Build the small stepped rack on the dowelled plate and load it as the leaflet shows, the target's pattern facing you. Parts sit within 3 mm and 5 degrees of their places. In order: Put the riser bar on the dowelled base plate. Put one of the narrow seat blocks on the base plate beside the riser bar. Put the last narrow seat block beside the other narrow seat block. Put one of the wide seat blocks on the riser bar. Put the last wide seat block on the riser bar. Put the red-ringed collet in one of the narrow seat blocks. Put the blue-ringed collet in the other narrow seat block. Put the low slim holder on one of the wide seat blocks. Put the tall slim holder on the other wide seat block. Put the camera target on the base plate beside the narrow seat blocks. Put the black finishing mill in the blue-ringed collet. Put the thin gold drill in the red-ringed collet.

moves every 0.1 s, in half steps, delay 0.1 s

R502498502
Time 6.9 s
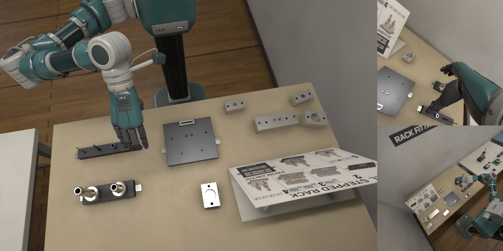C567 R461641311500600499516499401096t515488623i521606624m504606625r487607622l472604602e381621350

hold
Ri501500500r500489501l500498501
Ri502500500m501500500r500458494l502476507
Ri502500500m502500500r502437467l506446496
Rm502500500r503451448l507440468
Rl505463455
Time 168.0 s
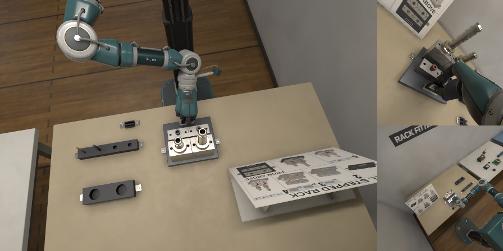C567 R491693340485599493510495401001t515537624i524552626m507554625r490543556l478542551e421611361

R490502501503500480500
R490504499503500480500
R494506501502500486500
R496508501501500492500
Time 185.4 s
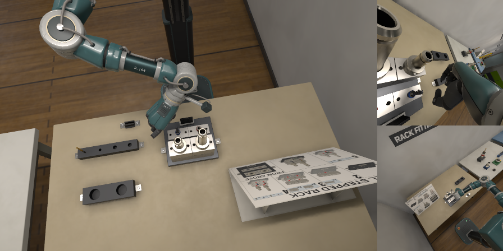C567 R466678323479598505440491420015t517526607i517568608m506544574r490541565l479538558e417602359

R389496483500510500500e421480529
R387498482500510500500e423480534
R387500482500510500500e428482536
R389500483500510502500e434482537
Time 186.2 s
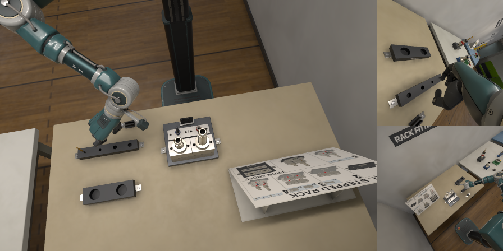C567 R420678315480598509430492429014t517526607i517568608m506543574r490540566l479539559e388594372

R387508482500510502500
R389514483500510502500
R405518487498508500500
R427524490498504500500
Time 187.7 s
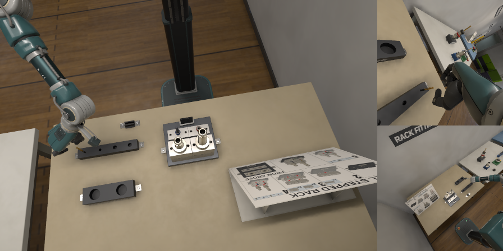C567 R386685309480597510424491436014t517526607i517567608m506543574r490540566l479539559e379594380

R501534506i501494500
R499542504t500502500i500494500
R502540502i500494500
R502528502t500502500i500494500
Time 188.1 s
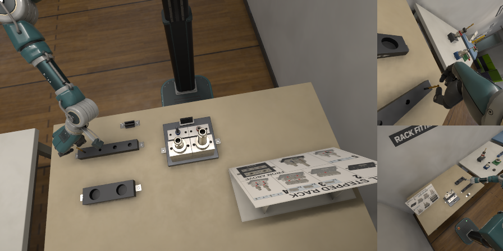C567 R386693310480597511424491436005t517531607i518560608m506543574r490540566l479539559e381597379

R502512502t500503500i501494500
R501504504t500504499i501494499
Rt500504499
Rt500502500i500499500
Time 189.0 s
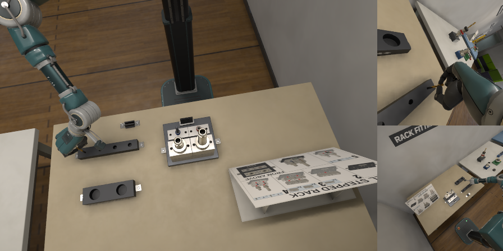C567 R386696310480597510424491436000t518535606i519552607m506543571r490540564l479539558e382599379

R502490502t500504499m500500497r500500497l501501497
R502480502i500496498m500500497r500500497
R502466502m500500497r500501498l500501498
R501454504e487474504
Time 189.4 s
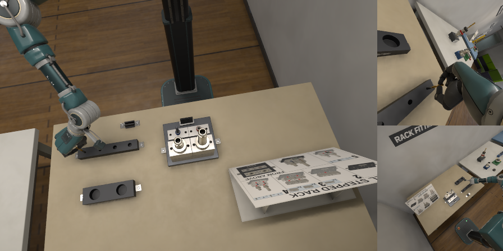C567 R386694310480597510424491436000t517535606i519552608m506543568r490540560l479540554e382598379

R512450514
R534452531m500501498r499501498l500501499
R558460548500500498500
R577466559499500494500
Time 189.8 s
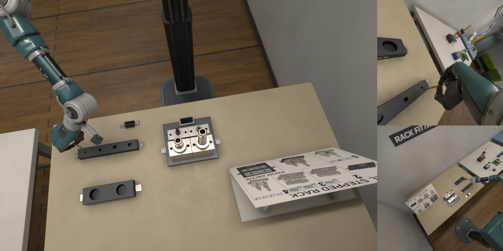C567 R389685312480597510424491436000t517535606i519552608m506544565r490541559l479540553e378593381

R588472561499502492500
R595476560499502492500e503498496
R599478554499500492500e512498486
R602478549499500492500e519502478
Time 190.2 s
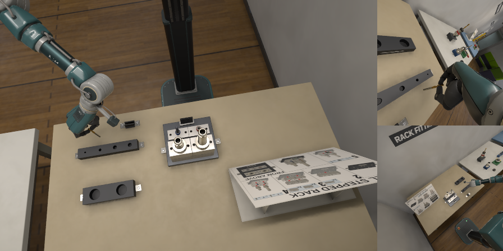C567 R405679324485598509423494436000t517535606i519552608m506544564r490541558l478541553e377592382

R603480543499500492500e526508473
R606482539499500492500e533510468
R606482533499500490500
R609482527499500492500
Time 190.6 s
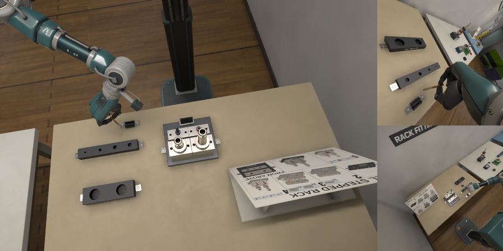C567 R426675332491599507423498436000t517535606i519552608m506544564r490541558l478541553e382593377

R610484523499500492500
R611484517499500492500e565518457
R611486512499500492500e571512455
R610486505497500492500e574516460
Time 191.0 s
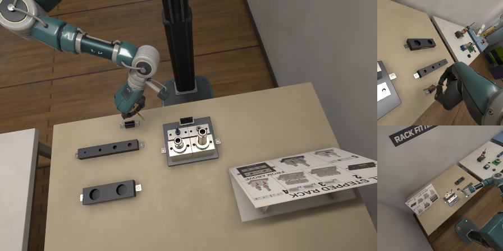C567 R448672337497600507423502436000t517535606i519552608m506544564r490541558l478541553e394598369

R611488499497500490500e578516464
R612490493499500490500e581514467
R611492487499500492500e587512470
R609494483499500492500e590512474
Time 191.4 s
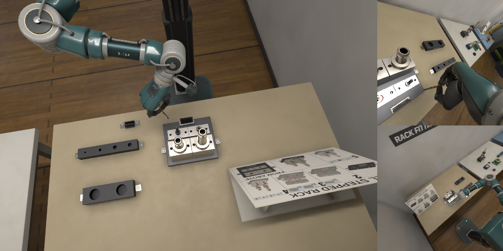C567 R470670336503600505423506436000t517535606i519552608m506544564r490541558l478541553e410600361

R598502479
R579510481499500496500
R550514487
R523514495
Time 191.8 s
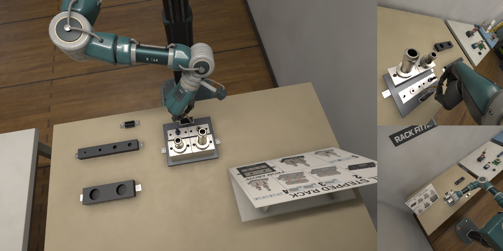C567 R490670332507600505424508436000t517535606i519552608m506544564r490541558l478541553e427603357

R504508501
R500504502
hold
hold
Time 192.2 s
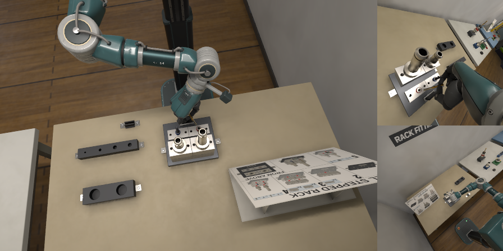C567 R493672331507600505424509436000t517535606i519552608m506544564r490541558l478541553e430605357

hold
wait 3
R502502502
R504504501
R506506501
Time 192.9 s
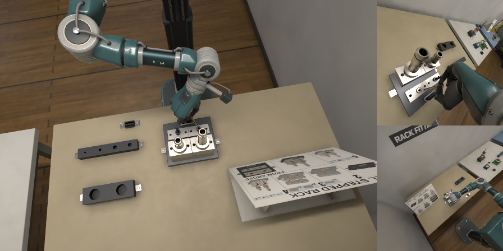C567 R493673331507600505424509436000t517535606i519552608m506544564r490541558l478541553e430605357

R508506501
R508508501
R508508501
R508508501
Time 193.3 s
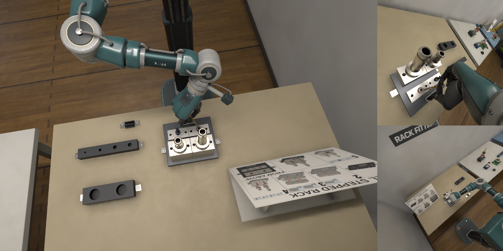C567 R494674330507600505424509436000t517535606i519552608m506544564r490541558l478541553e431605357

R508508499
R508508499
R506506499
R506506501
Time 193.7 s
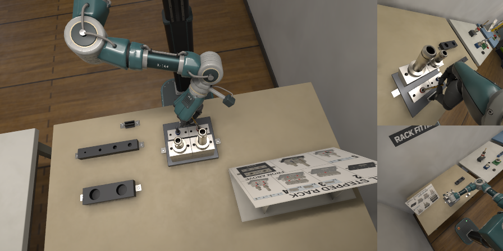C567 R495676330507600505424509436000t517535606i519552608m506544564r490541558l478541553e433606357

R502506502498500500500
R499506504
R497504504
R500504502
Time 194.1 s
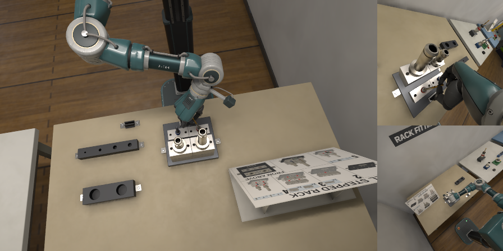C567 R496677330507600504424508436000t517535606i519552608m506544564r490541558l478541553e433607357

R500506502
R502506502501500504500
R508504501500500512500
R514500502501500518500
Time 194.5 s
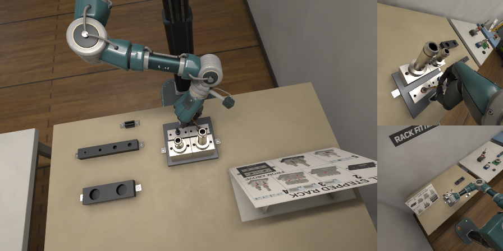C567 R495679330507600504423508436000t517535606i519552608m506544564r490541558l478541553e433608358

R518500501501500520500
R516502500501500518500e551494497
R514504502501500518500
R514504502502500516500
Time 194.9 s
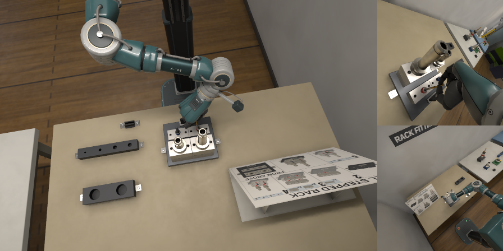C567 R497679329494600506423499436000t517535606i519552608m506544564r490541558l478541553e442608357

R512506502502500516500
R512508502500500512500
R508508503501500510500
R506510503
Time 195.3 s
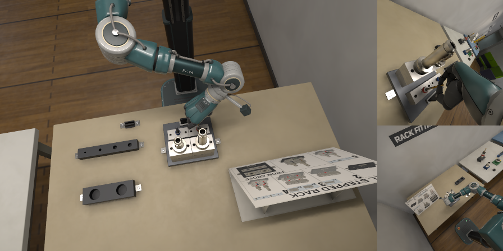C567 R499680329483598507423491436000t517535606i519552608m506544564r490541558l478541553e451608358

R502510502
R502510502
R502510502
R502510502
